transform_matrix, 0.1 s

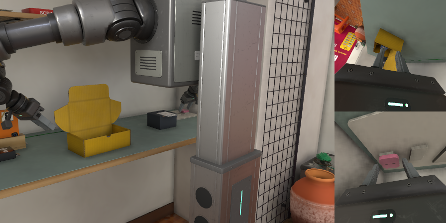R 666 -658 36, 54 -11 -83, 5 99 -10, 64. L 440 315 130, 1 -72 -70, 97 17 -16, 30. Base. Camera -597 725 415, 70 -68 -21, -69 -72 2
right matrix: -0.840 0.047 0.541 0.666 -0.015 0.994 -0.109 -0.658 -0.543 -0.099 -0.834 0.036; gripper: 0.064
left matrix: -0.237 0.972 0.013 0.440 0.676 0.174 -0.716 0.315 -0.698 -0.160 -0.698 0.130; gripper: 0.030
base: 0.000 0.000 0.000

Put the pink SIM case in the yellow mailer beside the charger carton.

right matrix: -0.839 0.050 0.542 0.669 -0.015 0.993 -0.115 -0.658 -0.545 -0.104 -0.832 0.031
left matrix: -0.236 0.972 0.014 0.439 0.676 0.174 -0.716 0.314 -0.699 -0.160 -0.698 0.131
